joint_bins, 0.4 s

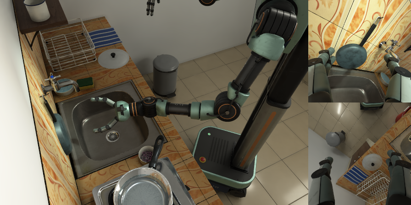R joints 57 0 58 0 -116 -90, 657 -236 1163, 0 0 -100, 0 100 0, 126, tips 0 -75 146, 12 74 147, -12 74 147. L joints 7 22 72 -80 -21 -137, 651 513 1049, 89 46 -8, 44 -77 47, 119, tips 0 69 146, 12 -67 147, -12 -67 147. Torso joints 889. Camera 208 1015 1866, 22 -61 -76, -94 -34 0

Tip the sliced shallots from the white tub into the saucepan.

128 128 128 128 128 128 255 128 128 128 128 128 128 128 128 128 127 98 133 162 67 79 240 128 128 128 128 128 128 128 128 128 128
